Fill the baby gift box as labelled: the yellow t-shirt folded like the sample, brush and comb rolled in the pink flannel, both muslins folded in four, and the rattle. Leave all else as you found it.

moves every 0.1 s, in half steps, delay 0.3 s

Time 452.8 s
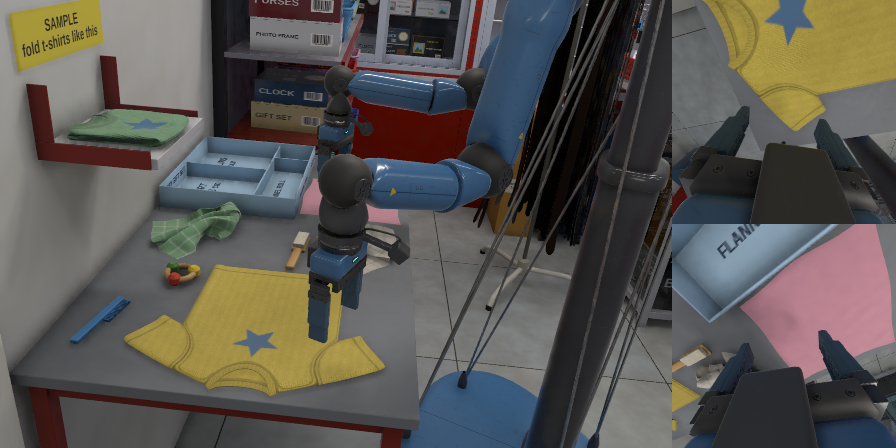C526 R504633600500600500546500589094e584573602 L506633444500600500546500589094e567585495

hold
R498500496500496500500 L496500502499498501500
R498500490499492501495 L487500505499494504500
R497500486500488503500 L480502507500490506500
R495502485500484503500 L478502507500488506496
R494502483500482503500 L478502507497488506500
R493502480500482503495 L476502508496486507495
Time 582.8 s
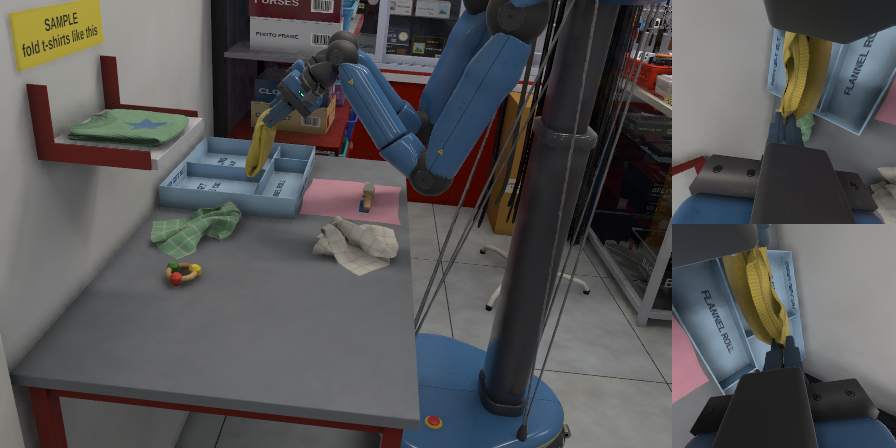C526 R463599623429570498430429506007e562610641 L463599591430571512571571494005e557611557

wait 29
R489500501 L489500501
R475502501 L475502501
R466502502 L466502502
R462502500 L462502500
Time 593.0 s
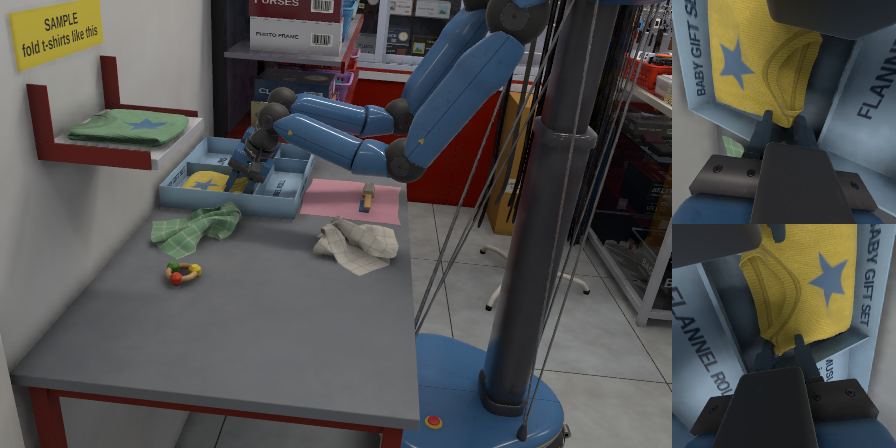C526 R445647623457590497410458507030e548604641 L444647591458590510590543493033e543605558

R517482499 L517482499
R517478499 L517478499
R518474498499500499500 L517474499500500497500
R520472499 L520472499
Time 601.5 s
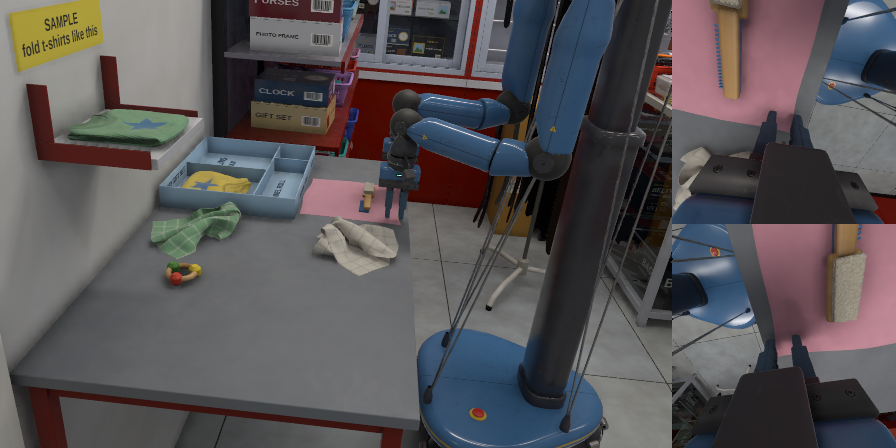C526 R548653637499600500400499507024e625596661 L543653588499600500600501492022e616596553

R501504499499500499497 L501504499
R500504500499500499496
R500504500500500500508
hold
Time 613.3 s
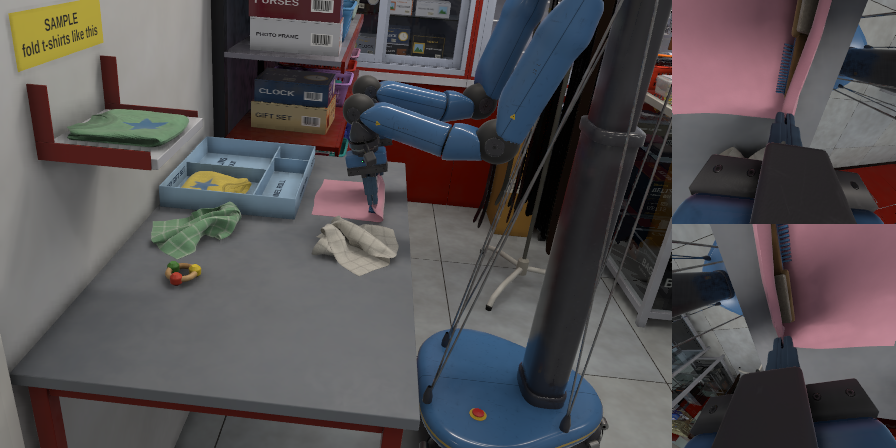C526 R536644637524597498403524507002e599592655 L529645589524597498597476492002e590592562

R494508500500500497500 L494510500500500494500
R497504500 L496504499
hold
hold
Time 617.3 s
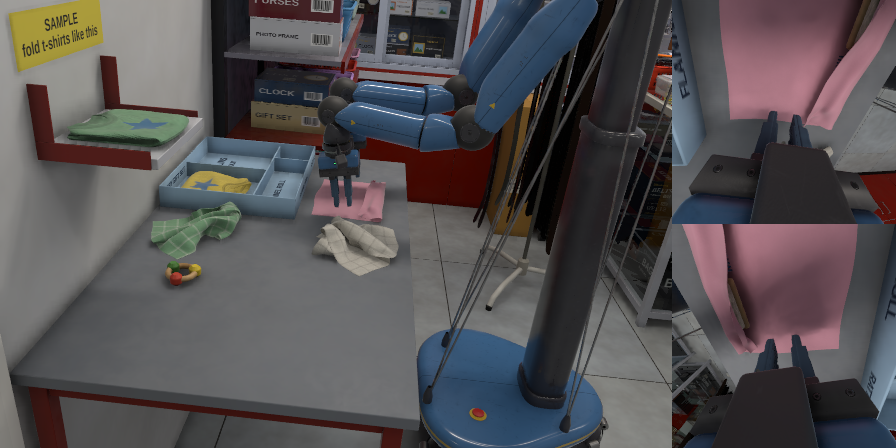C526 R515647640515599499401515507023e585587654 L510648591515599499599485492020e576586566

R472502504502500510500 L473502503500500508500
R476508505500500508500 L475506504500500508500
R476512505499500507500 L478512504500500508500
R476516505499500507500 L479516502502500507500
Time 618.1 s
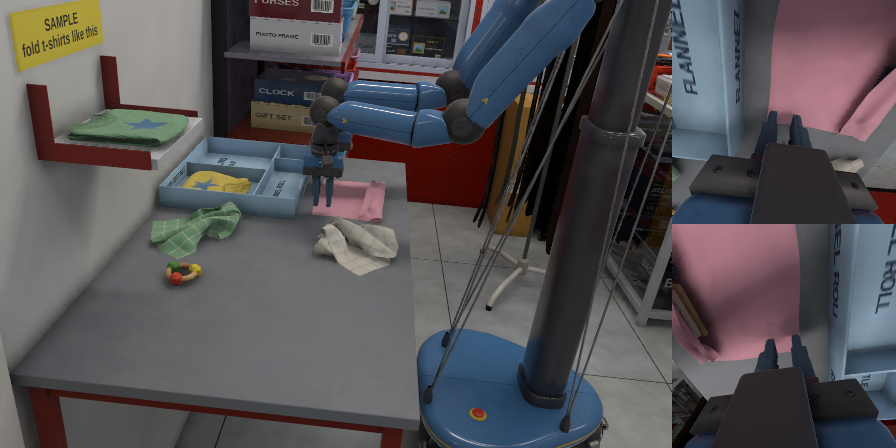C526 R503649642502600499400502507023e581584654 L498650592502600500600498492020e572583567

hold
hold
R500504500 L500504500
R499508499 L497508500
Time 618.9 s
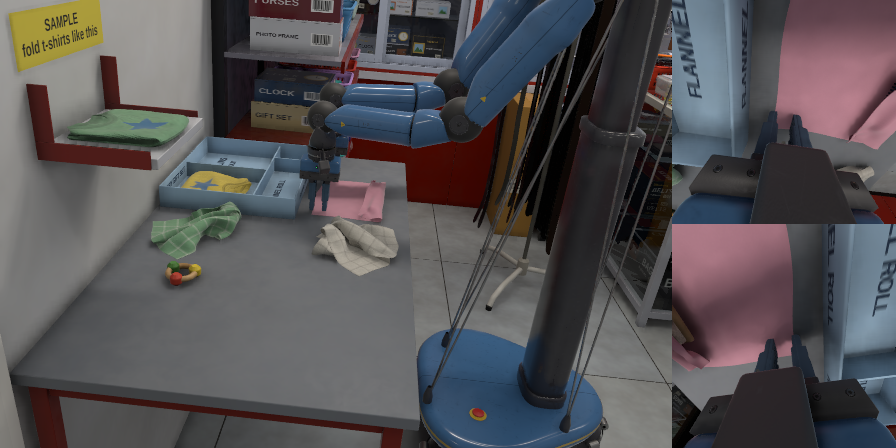C526 R501653642501600500400501507023e579584654 L496653593500600500600500492020e570582568

L500504500
R500504500500500500497
hold
hold
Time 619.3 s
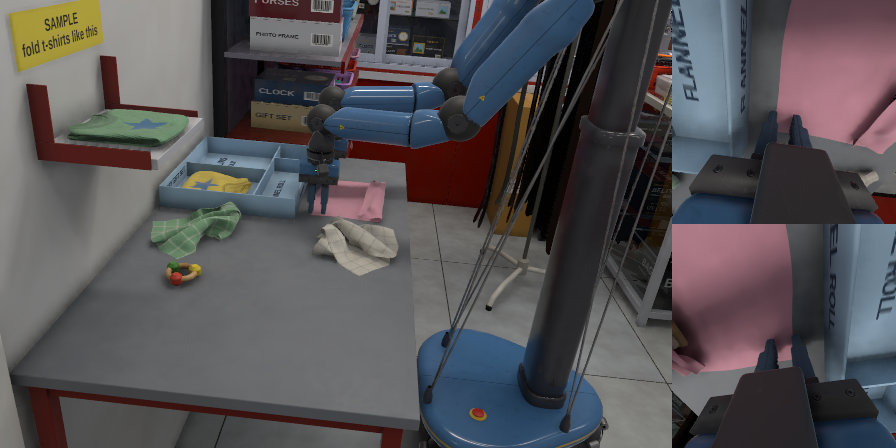C526 R501654642500600500400500507023e579583653 L495654593500600500600500492020e570582568

R500504500500500500509
R500504500500500500490
hold
hold
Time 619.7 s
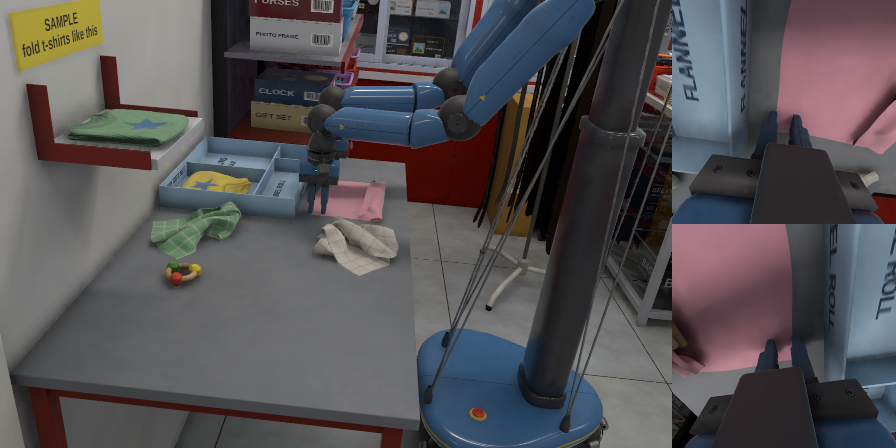C526 R501654642500600500400500507020e579583653 L495654593500600500600500492020e570582568

hold
R503504500500500500509
hold
hold
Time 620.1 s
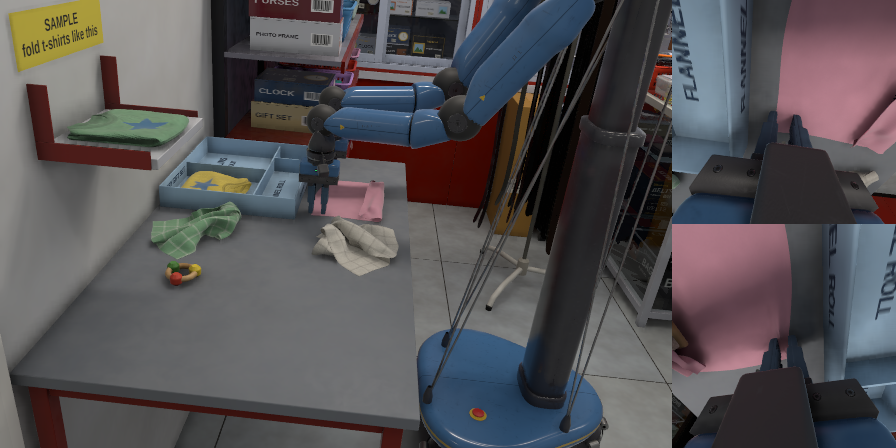C526 R501654642500600500400500507013e579583653 L495654593500600500600500492020e570582568

R500504500
hold
R500504500500500500497 L500504500500500500497
hold
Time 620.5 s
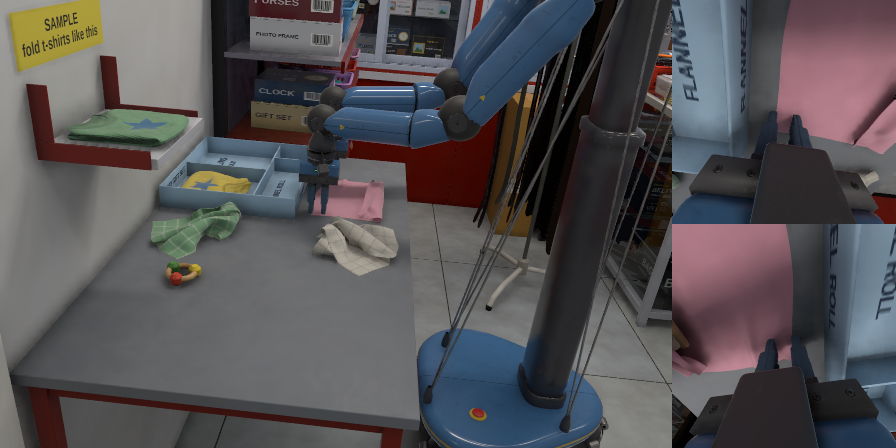C526 R501654642500600500400500507022e579584654 L495654593500600500600500492020e570582568

hold
hold
R501504501500500497497 L500504500500500500497
hold
R500504500500500500500
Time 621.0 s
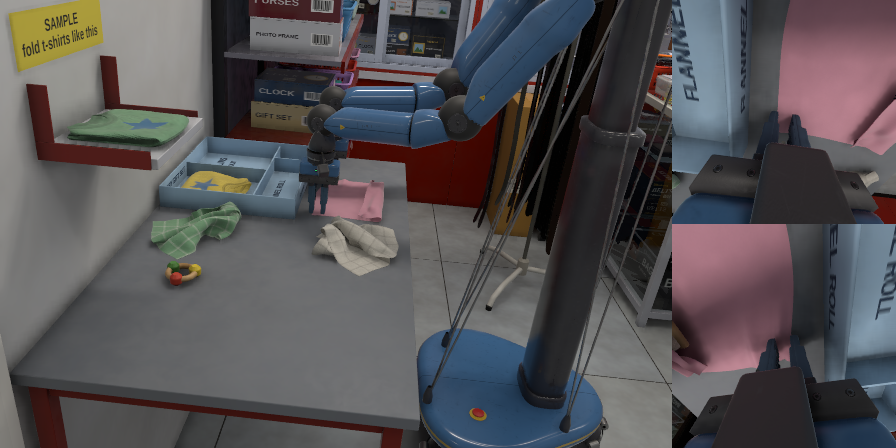C526 R501654642499600500400499507019e579584653 L495654593500600500600500492018e570582568

R500504500500500500497 L500504500500500500497
hold
hold
R501504501500500500493 L500504500501500499494
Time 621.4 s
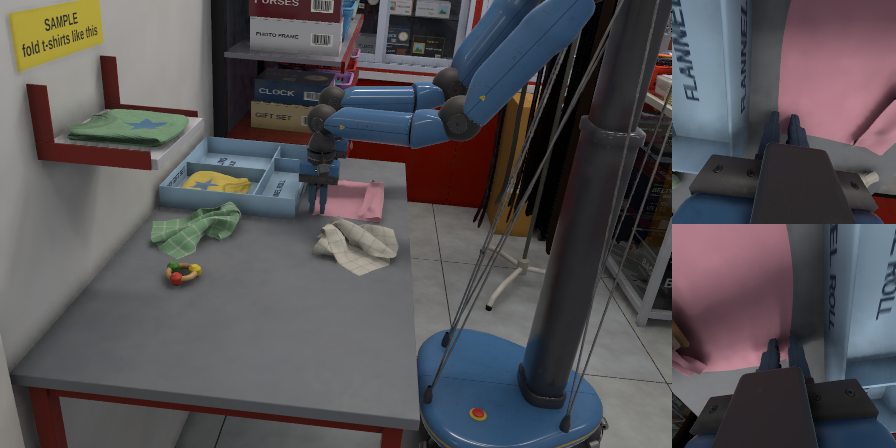C526 R501654642500600500400500507016e579583653 L495654593500600500600500492015e570582568

R501504501500500500493 L500504500501500499494
hold
R500504500500500500495 L501504499
hold
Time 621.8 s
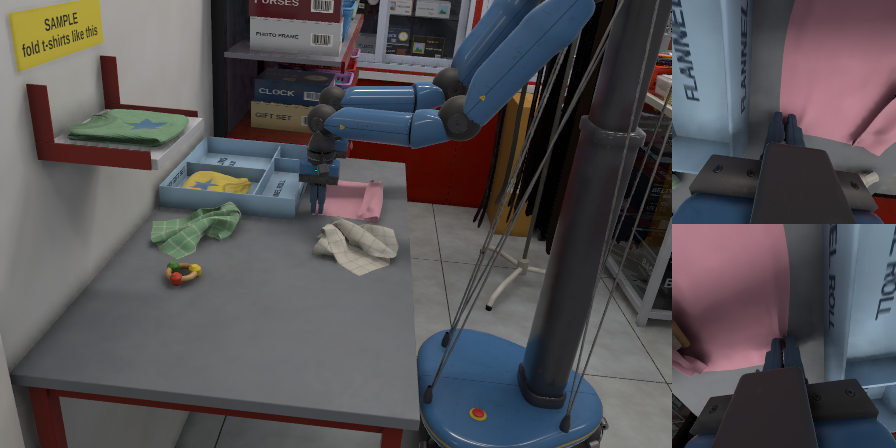C526 R501654642500600500400500507004e579583654 L495654593500600500600500492007e570582568

hold
R501504501
hold
hold
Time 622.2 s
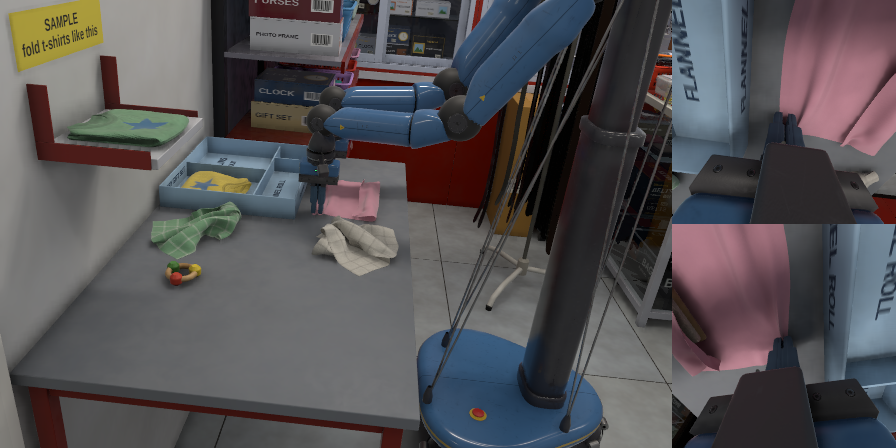C526 R501654642500600500400500507002e579584654 L495654593500600501600500492006e570582568

hold
hold
hold
hold
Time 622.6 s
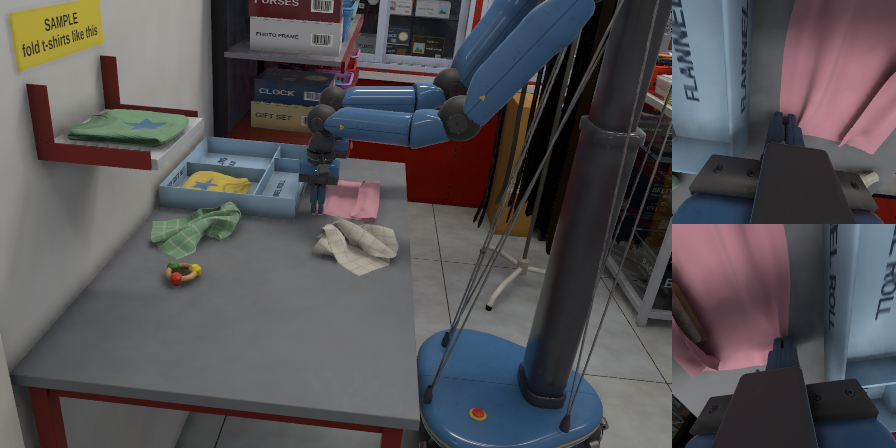C526 R501654642499600500400500507002e579584654 L495654593500600501600500492006e570582568

hold
hold
hold
hold
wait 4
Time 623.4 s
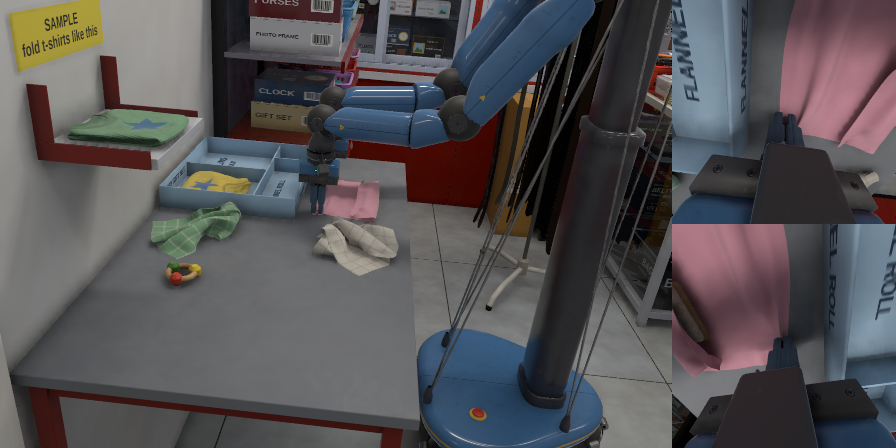C526 R501654642499600500400499507002e579584654 L495654593500600501600500492006e570582568

hold
hold
hold
hold
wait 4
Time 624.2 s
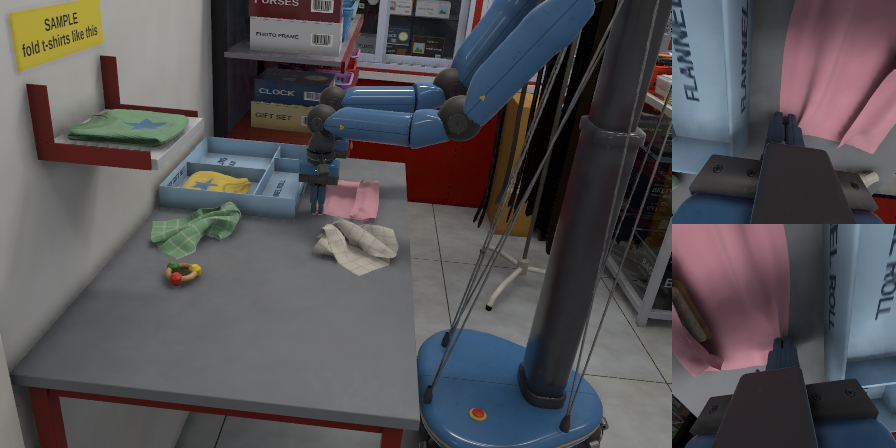C526 R501654642499600500400499507002e579584654 L495654593500600501600500492006e570582568

hold
hold
hold
hold
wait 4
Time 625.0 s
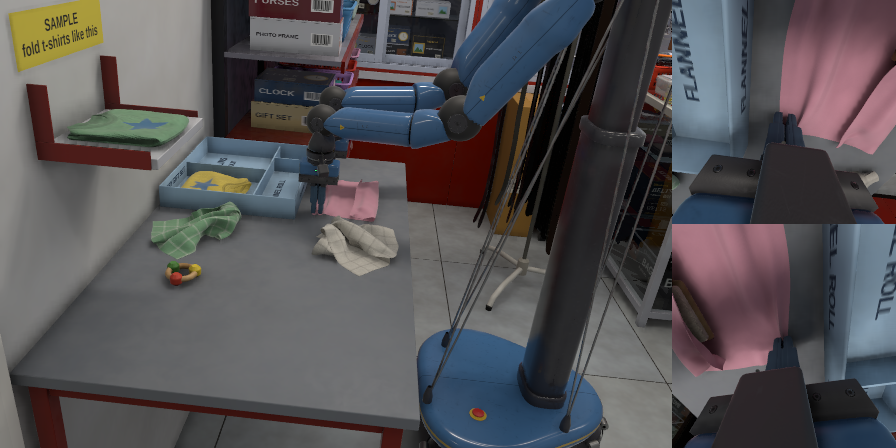C526 R501654642499600500400499507002e579584654 L495654593500600501600500492006e570582568

hold
hold
hold
hold
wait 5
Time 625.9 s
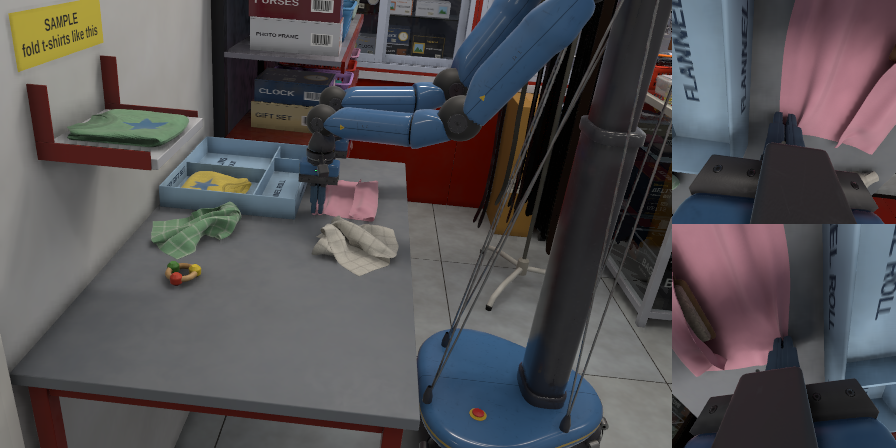C526 R501654642499600500400499507002e579584654 L495654593500600501600500492006e570582568

hold
hold
hold
hold
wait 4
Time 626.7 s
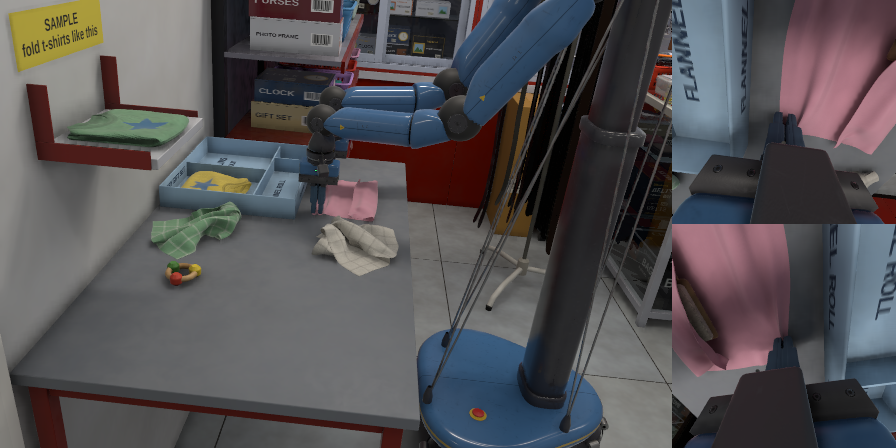C526 R501654642499600500400499507002e579584654 L495654593500600501600500492006e570582568

R501496501 L501496499
R503486500 L501486499499500501500
R504478498501500501500 L503478500
R507474498500500503500 L506472500500500503495
R510472498499500504500 L510468498502500504500
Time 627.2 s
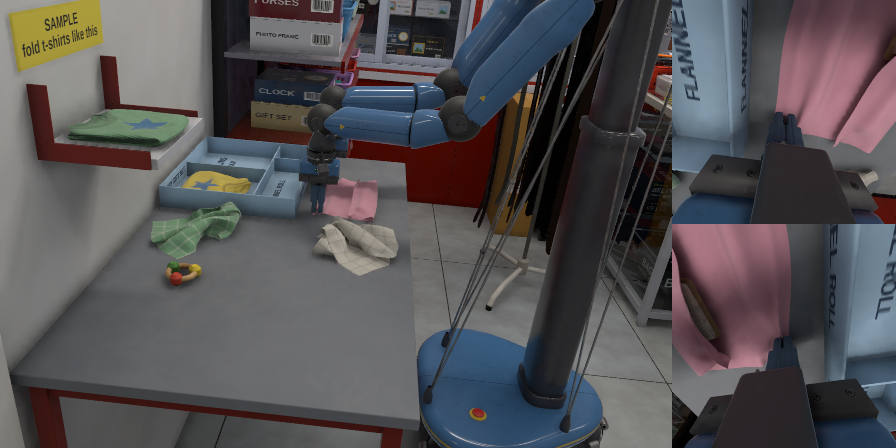C526 R501653642500600500400500507002e580584654 L495653593500600500600500492003e571583568

R511470499500500506500 L511468499500500506500
R515470498502500507500 L517468499500500506500
R520470499502500507500 L523466499499500507500
R523472499500500508500 L524470497500500508500
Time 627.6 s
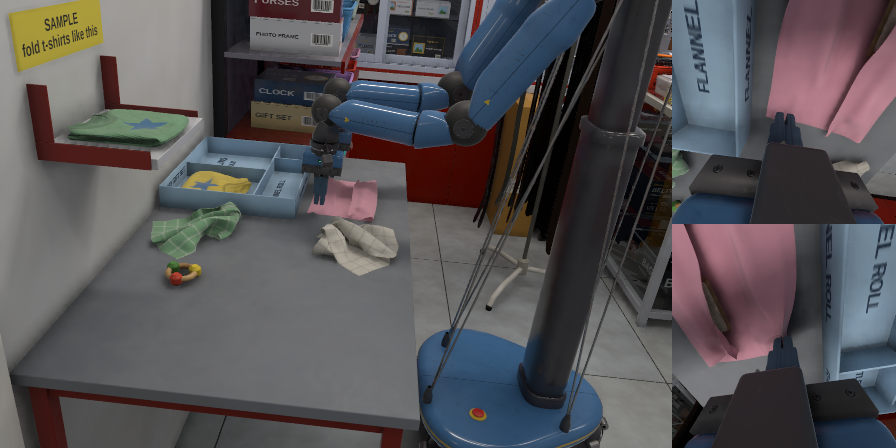C526 R503647641496600500400496507002e584586654 L497646592496600501600504492003e575585567

R515482498 L517480499
hold
hold
hold
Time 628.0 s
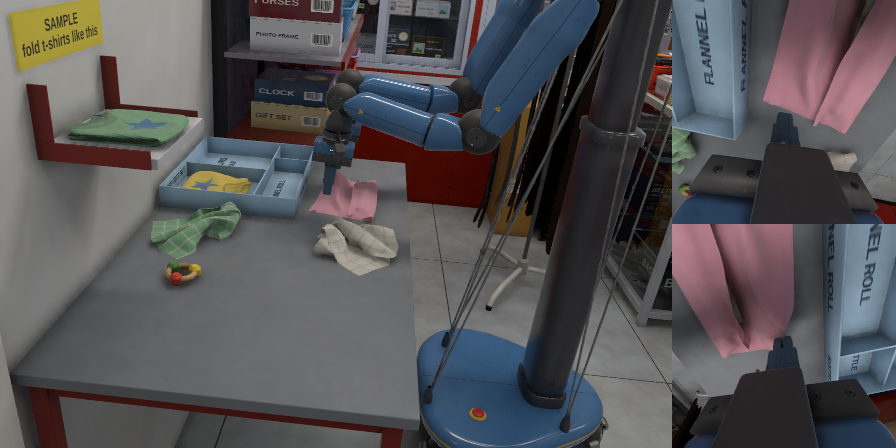C526 R507641641491600501401491507002e591589654 L502640592491600501599509492000e582588565

L500500500
hold
hold
hold
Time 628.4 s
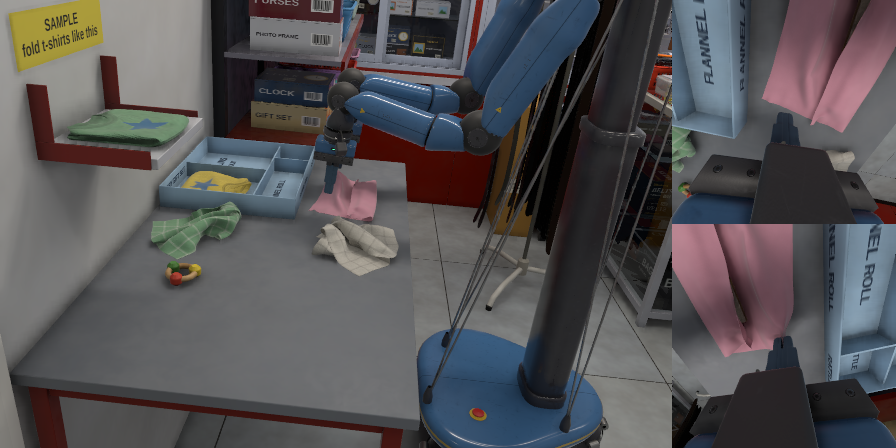C526 R507641641491600501401491507002e591589654 L501640592491600501599509492000e582588565

hold
hold
hold
hold
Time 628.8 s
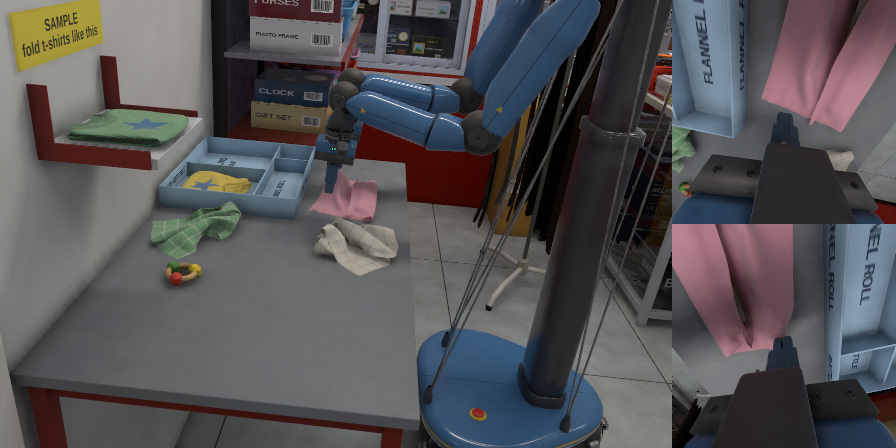C526 R507641641491600501401491507002e591589654 L502640592491600501599509492000e582588565

hold
hold
hold
R500498500
hold
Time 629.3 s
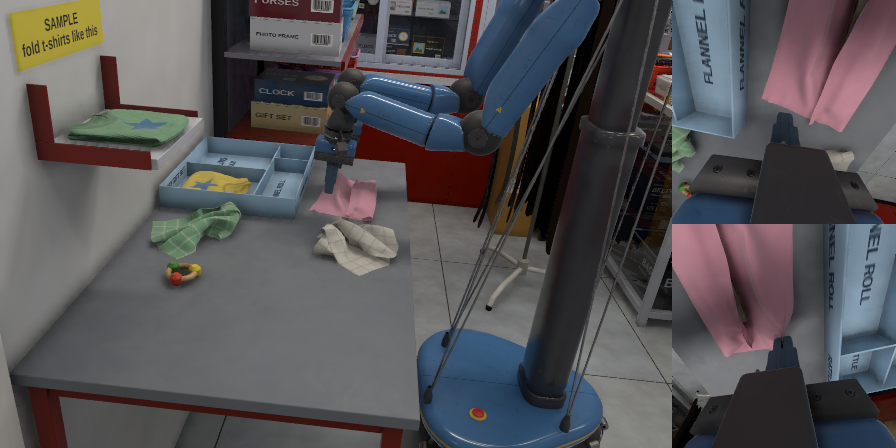C526 R507641641491600501401491507002e591589654 L502640592491600501599509492000e582588565

hold
hold
hold
hold
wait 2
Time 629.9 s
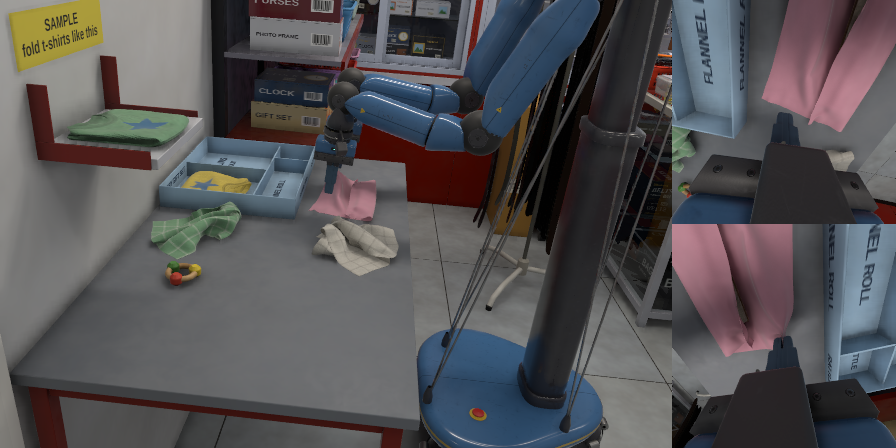C526 R507641641491600501401491507002e590589654 L502640592491600501599509492000e582588565

hold
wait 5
L494506503499504499510
L488514508498510496514
L484520512500514494500
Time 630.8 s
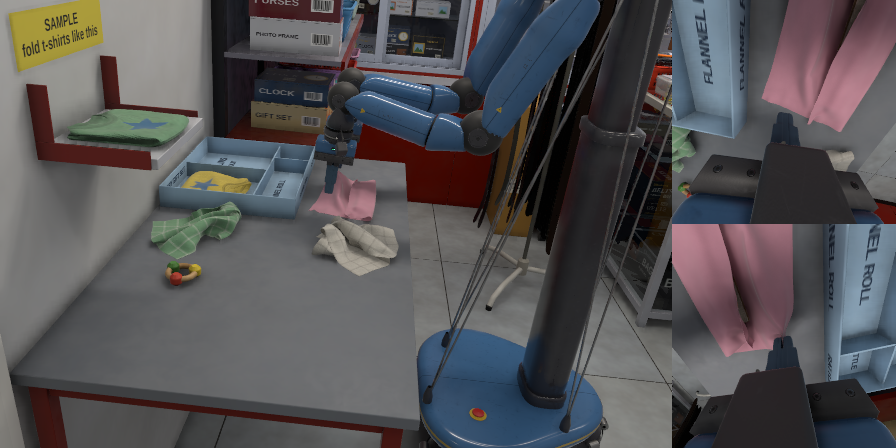C526 R507641641491600501401491507002e590589654 L502640592491600501599509492000e582588565

L482522514500516494521
L484524512498516493500
L484524512498514493512
L485524511498510496500
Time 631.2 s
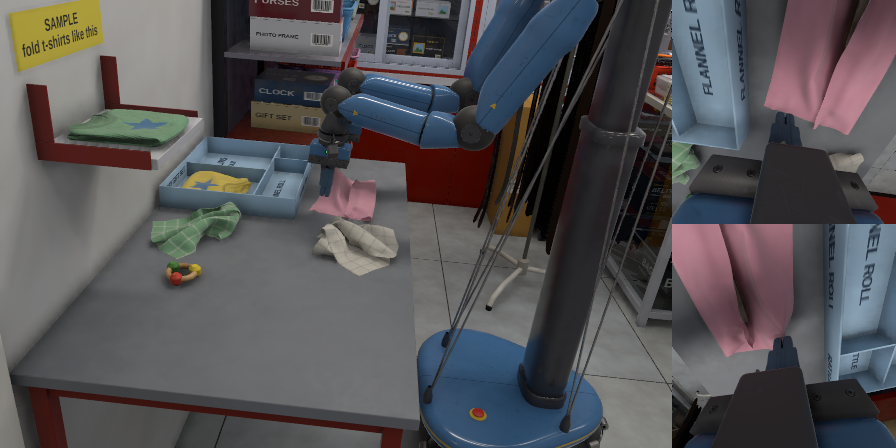C526 R507641641491600501401491507002e591589654 L498644594496600501598505482016e576586567

L490522508500508497500
L496522504
L499522501
L500520500
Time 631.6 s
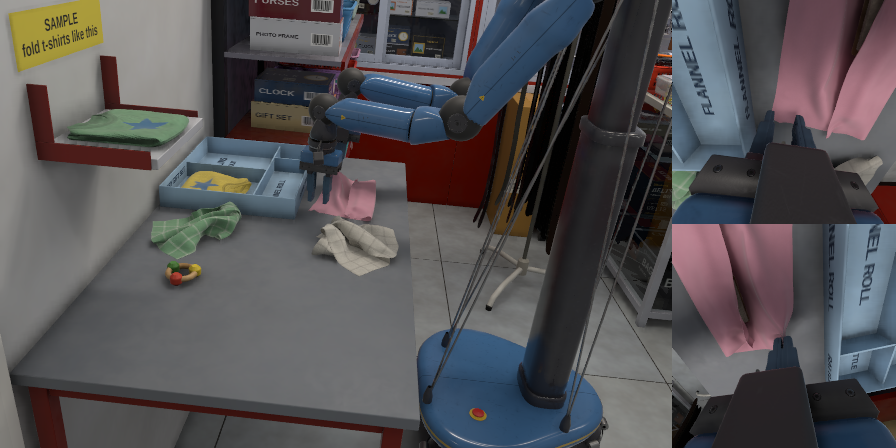C526 R507641641491600501401491507002e591589654 L495649597500600500597500475028e571582569

L500516500
hold
L501502501500500500495
hold
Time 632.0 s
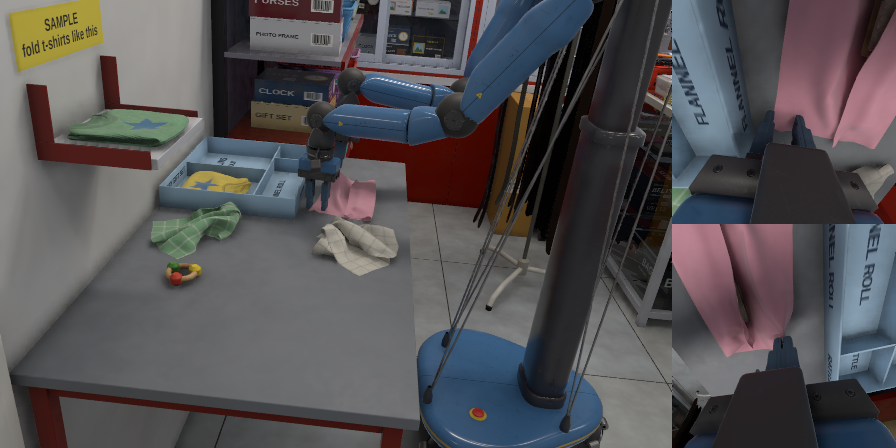C526 R507641641491600501401491507002e591589654 L495654597500600500596500473028e569581570

L503502500500500500490
hold
L504502498500500500494
hold
